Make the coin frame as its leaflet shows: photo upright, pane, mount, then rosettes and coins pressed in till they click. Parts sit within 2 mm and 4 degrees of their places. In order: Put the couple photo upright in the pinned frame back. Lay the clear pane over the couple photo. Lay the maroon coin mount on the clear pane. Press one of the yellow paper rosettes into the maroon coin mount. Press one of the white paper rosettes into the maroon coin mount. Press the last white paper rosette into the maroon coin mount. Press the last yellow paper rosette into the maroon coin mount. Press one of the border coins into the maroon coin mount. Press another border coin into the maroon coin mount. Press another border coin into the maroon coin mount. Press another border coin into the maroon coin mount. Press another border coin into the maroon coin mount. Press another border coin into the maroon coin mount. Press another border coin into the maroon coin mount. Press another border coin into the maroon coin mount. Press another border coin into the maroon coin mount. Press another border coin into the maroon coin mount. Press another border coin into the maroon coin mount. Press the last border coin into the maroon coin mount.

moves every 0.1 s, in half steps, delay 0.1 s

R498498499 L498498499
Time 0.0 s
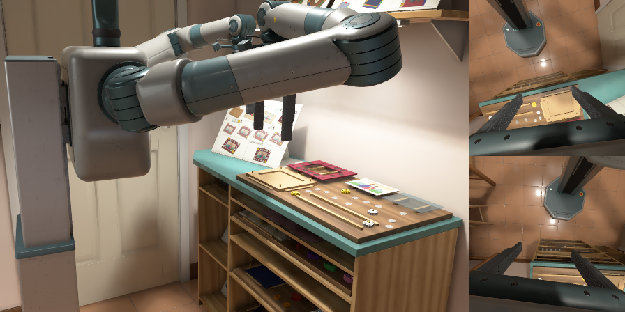C515 R522561512500600500459500591128e551509434 L506563616500600500460500591128e443509672

B503502501
B510506503
B521512505
B531518508
B540523511
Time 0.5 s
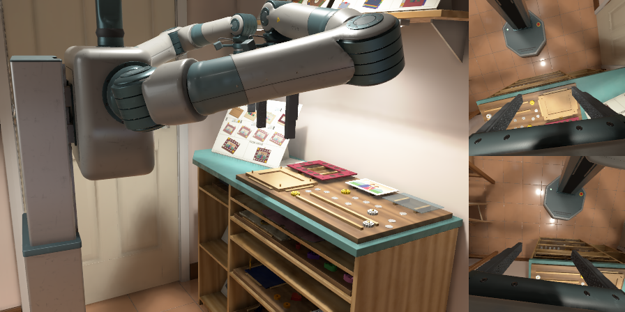C515 R526560517500600501458499591128e555509439 L508562622500600500459500591128e445509676

B546527512
B550529513
B551530514
B550530514
R495498496 B547528513
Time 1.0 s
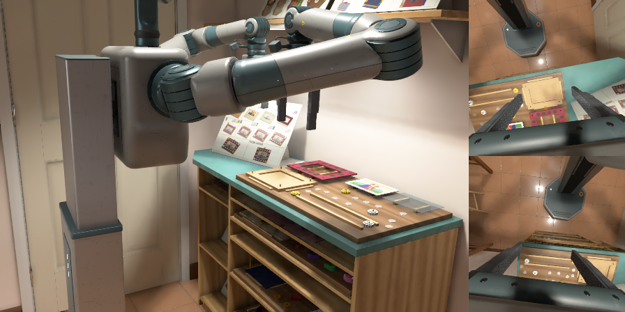C515 R543561548500600500454500589128e574509468 L520563651500600500454500589128e454509700

B542525511
B535521509
B526515507
B516509505
hold
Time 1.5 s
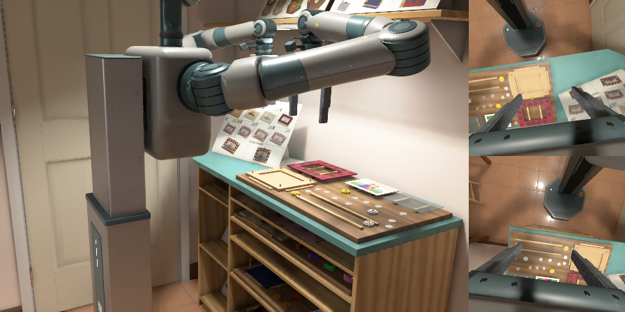C515 R554561571500600500451500587128e589509494 L528563674500600499451500587128e460509722

hold
hold
hold
hold
hold
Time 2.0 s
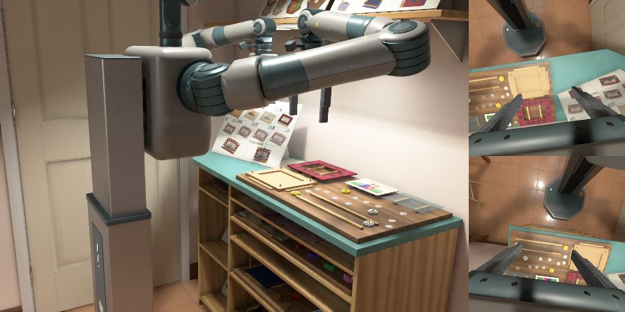C515 R554561570500600500451500587128e590509496 L528562673500600500451500587128e460509723

hold
hold
hold
hold
hold
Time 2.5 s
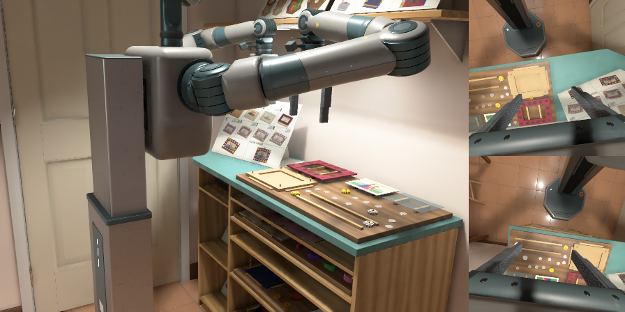C515 R554561571500600500451500587128e590509496 L528562673500600500451500587128e460509723

R509508508500508500500 L489500519501500498500
R521518516500516500500 L478498541502500496500
R539532530500528500500 L463498575503500493500
R552542542500536500489 L451498599507500490500
R563550551500542500500 L443500617508500486500
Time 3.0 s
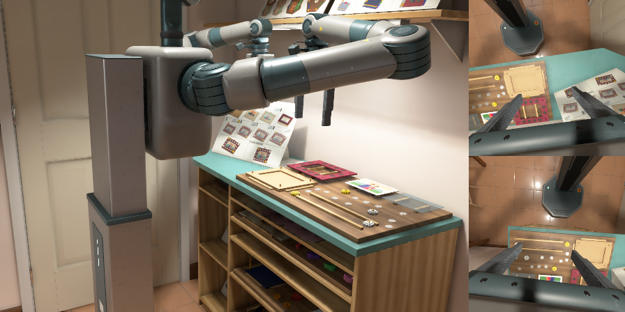C515 R559564574500600500460500592128e591511497 L525562681502600501451500587128e455511725

R568554554501546498500e511528531 L440500624509500484500
R571556553501546498500 L439498626510500482500
R571556553501548498500 L440498624512500481500e372534508
R572556551501548498500 L440496624512500481500e376532501
R572556551501548498500 L443498621512500481500e382532495
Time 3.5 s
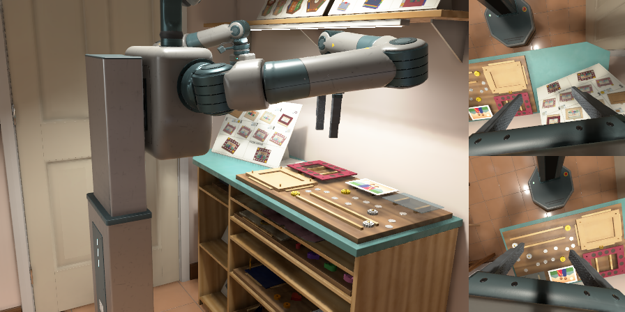C515 R573576585499600500491500600117e593517503 L513563707514599507451501587128e429518729

R572556551501548498500 L448498610512500483500
R571556553501546498500 L456498592511500485500
R571556553501546498500 L466498568
R573556553501546498500 L476496544506500492500
R574556552502548496500 L488496523
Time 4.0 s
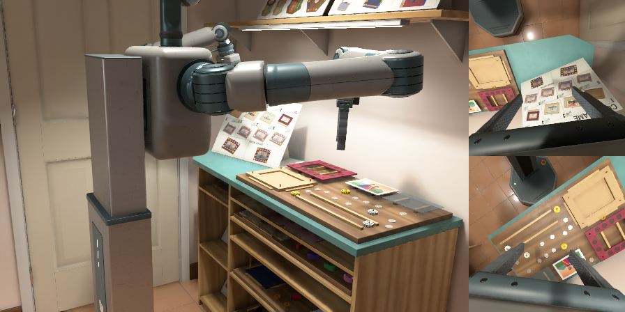C515 R587587596499600499524501597117e595523511 L503563727524596513452500588128e408524728

R574556552502548496500
R572556551502548496500
R571554553501548498500
R571554553501548498500
R571556553501548498500
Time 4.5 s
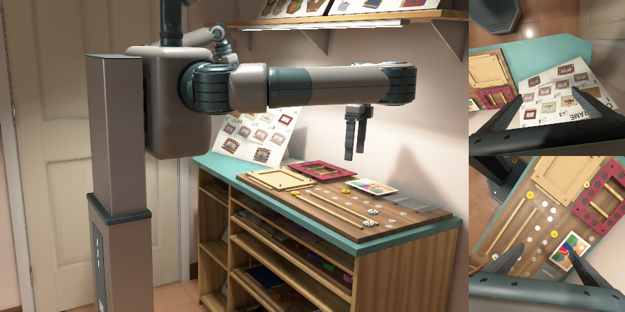C515 R602599608499600499555501583117e596530522 L503563729526595514452500588128e404525727

R571556553502546496500
R571556553502546496500e492526573
R569558552502546496500
R564564548501544498500
R550572535503532499500
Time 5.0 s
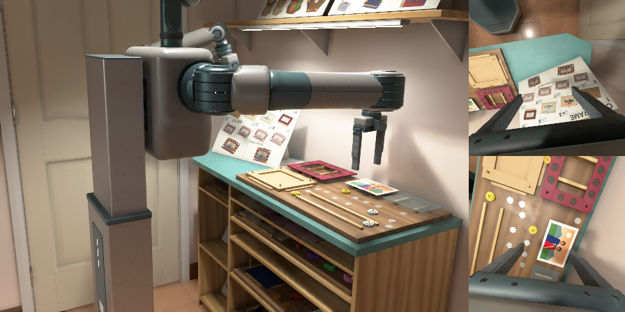C515 R617611619499600499579501561117e595536536 L502563729526595514452500588128e404526727

R532574522503520499500
R516562509503510497500
R506544502
R501522498501502498500
hold
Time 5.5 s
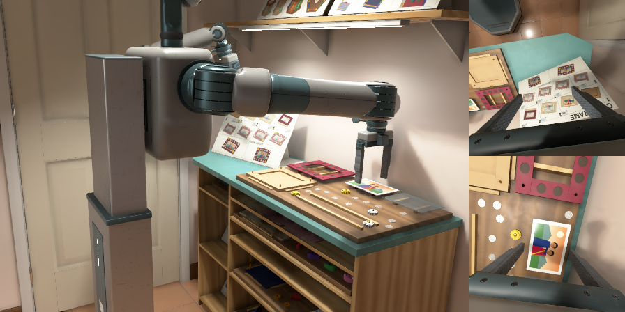C515 R622624623500600500586500550117e593544543 L503563729526596514452500588128e405526727

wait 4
R499498497
hold
R497498497 L499496493
R498496495
hold
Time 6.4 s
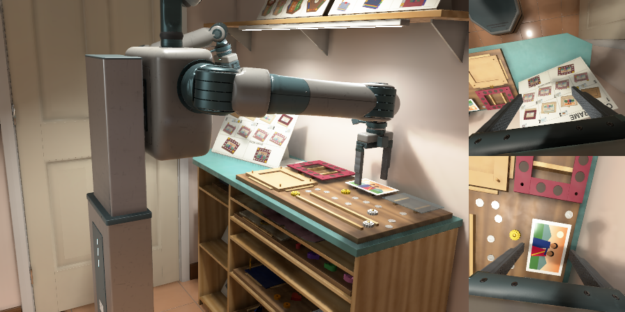C515 R622625623500600500586500550117e593544544 L502563729526596514452500588128e405526727

hold
R499498497
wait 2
R502502496500502500500
R504506495
R506516496501504498500
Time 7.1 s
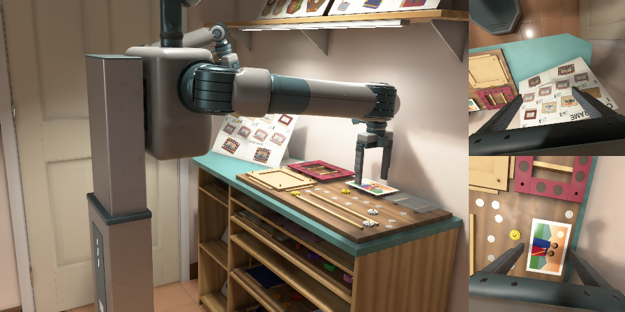C515 R622625623500600500587500550117e593544543 L502562729526595514452500588128e405525727

R503524497
R501524498
R499518497
R497510497
hold
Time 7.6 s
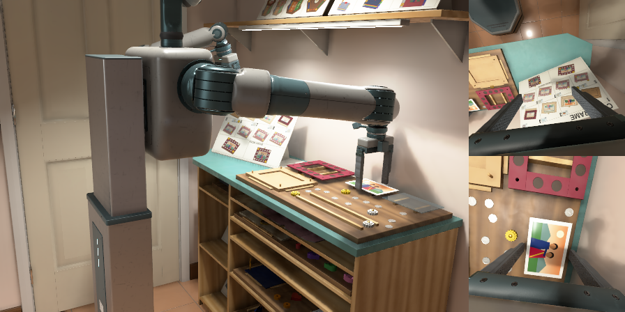C515 R623629623500600500587500549117e593547544 L502562729526596514452500588128e405525727

hold
R499498497
R499498497500500500496
hold
R499498497500500500496
hold
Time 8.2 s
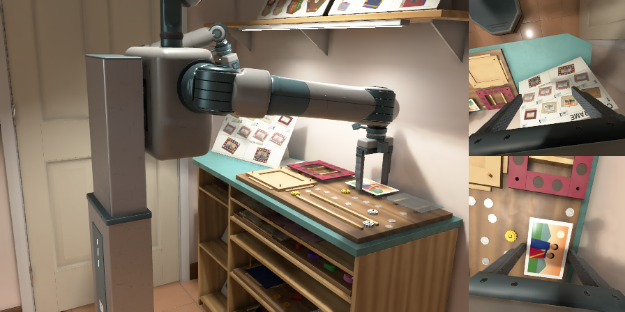C515 R623629623501600500587500549113e593547544 L502562729526596514452500588128e405525727

R499498497502500501496
hold
R499498497500500500496
hold
R499494497500500500496
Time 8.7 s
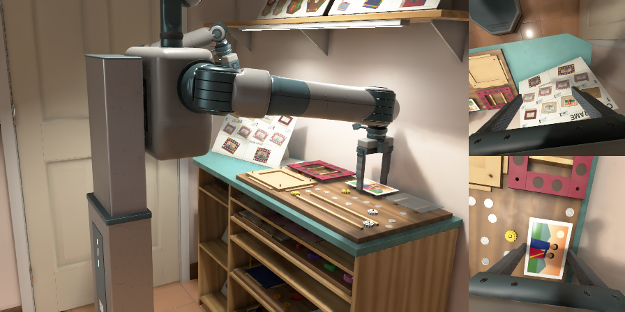C515 R623629623500600500587500549105e593547544 L502562729526596514452500588128e405525727

R499476497
R491458500
R462450512
R425458522
R395472535
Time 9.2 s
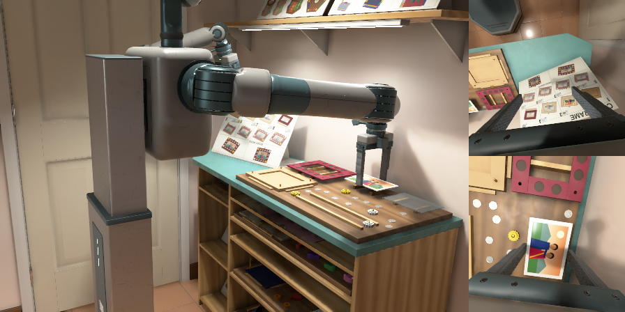C515 R622625623500600500587500548104e593544543 L503562729526596514452500588128e405525727

R378484541
R371494542
R368498543
R370500544 L500496496
R370500544
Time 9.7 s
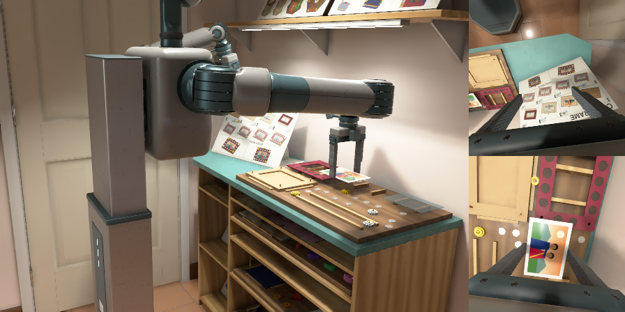C515 R598621632501600500587499549104e592542547 L502562729526596514452500588128e405525727

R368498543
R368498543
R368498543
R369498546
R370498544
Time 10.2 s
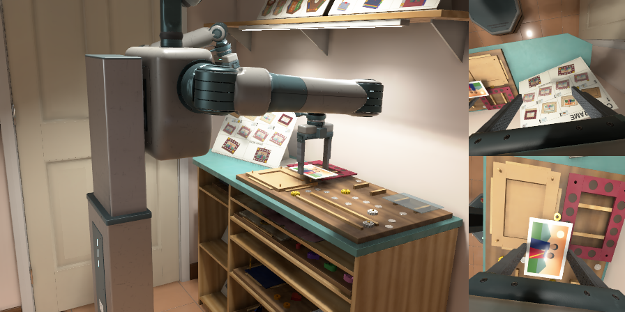C515 R571621641501600500587499548104e588543558 L502562729526596514452500588128e405525727

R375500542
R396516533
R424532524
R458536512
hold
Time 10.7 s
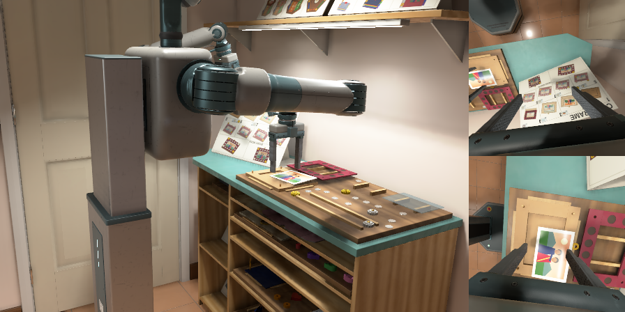C515 R548624650501600500587500549101e582546572 L502562729526595514452500588128e405525727

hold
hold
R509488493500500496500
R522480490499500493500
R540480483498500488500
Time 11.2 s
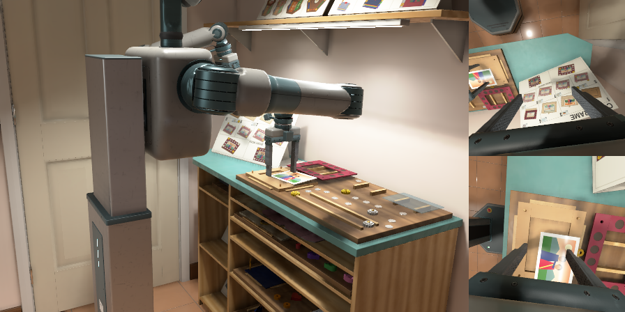C515 R546627650501600500587500549101e581548573 L502562729526596514452500588128e405525727

R552488477497500488518
R549498478497500488500
R538502484497500488500
R522504490
hold
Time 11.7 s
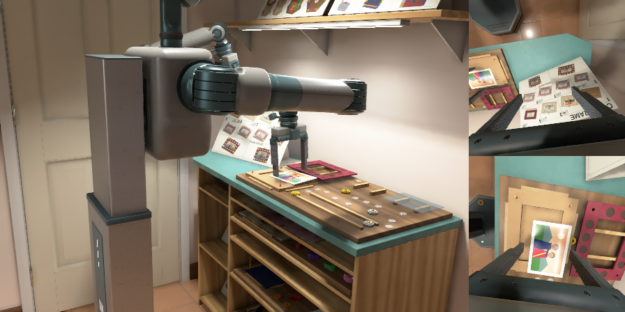C515 R555625647509600498587493549119e582544571 L503562729526596514452500588128e405525727

hold
hold
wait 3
R499500497
R499504497501498498500
R499512497
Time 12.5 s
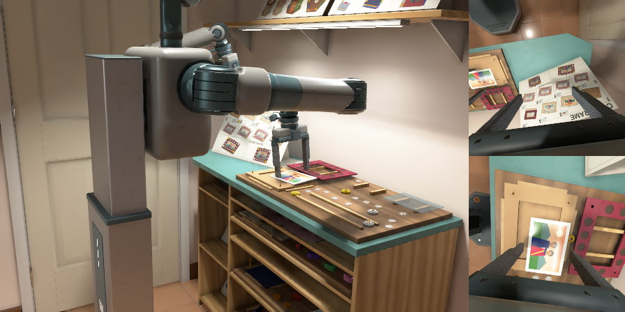C515 R556625647511599497587492549119e582544571 L502562729526596514452500588128e405525727

R500516496
R502516496
R502512496
R501508498
hold
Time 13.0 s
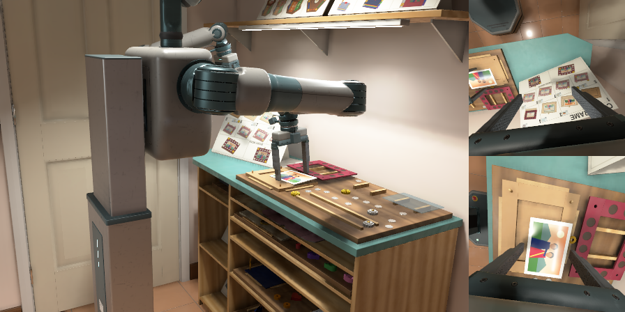C515 R556628647511599498586491549119e582546571 L502562729526596514452500588128e405525727

hold
hold
R499498497500500500496
hold
R499498497500500500496
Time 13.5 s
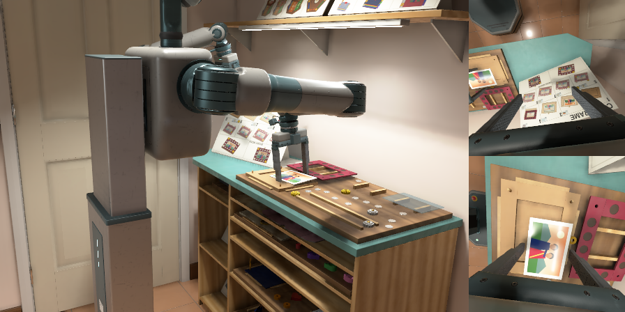C515 R557629647511599498586491549115e582546571 L502562729526596514452500588128e405525727

hold
R499498497500500500496
hold
R499498497500500500496
hold
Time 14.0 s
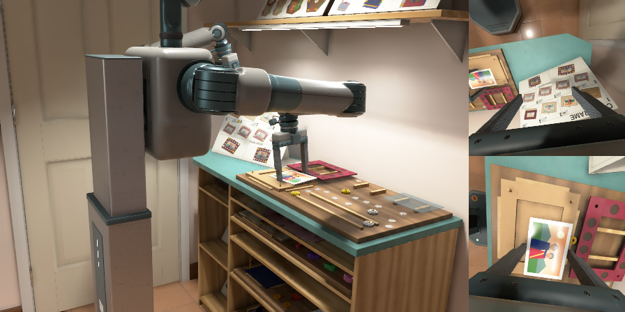C515 R557629647511599497587491549105e582546571 L502562729526596514452500588128e405525727

R499498497500500500496
hold
R499490497
R497474497
R481462503501500507500
R455464513505500519500
R439482519505500524500
